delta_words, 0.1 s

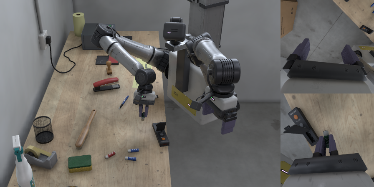R 12 1015 1351, -5 93 -35, -99 -1 13, 13. L 238 700 900, 0 100 0, -40 0 91, 94. Camera 1106, 0 56 83, 100 0 0

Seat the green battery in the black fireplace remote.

R right 43 away 28 ccw 14 tipright 1 close 13 L right 0
